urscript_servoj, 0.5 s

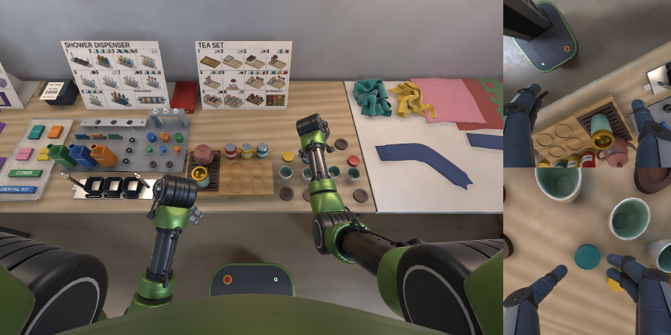R joints -3 17 77 -34 -72 -120, 611 -250 862, 0 0 -100, -61 79 0, 57, tips 0 -38 145, 12 37 147, -12 36 146. L joints -13 -22 136 -37 -95 -122, 341 231 967, 0 0 -100, 57 82 0, 126, tips 0 75 145, 12 -74 146, -12 -74 146. Torso joints 707. Base. Head 0 62. Camera 97 0 1694, 47 0 -88, 0 -100 0
servoj([-0.0577, 0.2912, 1.3459, -0.5967, -1.2567, -2.0943]) # right
rq_move(140) # right
set_thumb([0.000, -0.038, 0.145]) # right
set_index([0.012, 0.037, 0.147]) # right
set_middle([-0.012, 0.036, 0.146]) # right
servoj([-0.2190, -0.3815, 2.3659, -0.6450, -1.6565, -2.1236]) # left
rq_move(0) # left
set_thumb([0.000, 0.075, 0.145]) # left
set_index([0.012, -0.074, 0.146]) # left
set_middle([-0.012, -0.074, 0.146]) # left
set_torso([0.707])
set_base([0.000, 0.000, 0.0000])
set_head([-0.0012, 1.0815])

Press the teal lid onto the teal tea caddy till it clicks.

servoj([-0.0620, 0.3018, 1.2248, -0.6216, -1.1684, -2.0233]) # right
rq_move(118) # right
set_thumb([0.000, -0.043, 0.145]) # right
set_index([0.012, 0.042, 0.147]) # right
set_middle([-0.012, 0.042, 0.146]) # right
set_thumb([0.000, 0.076, 0.145]) # left
set_index([0.012, -0.074, 0.147]) # left
set_middle([-0.012, -0.074, 0.147]) # left
set_head([-0.0023, 1.0806])
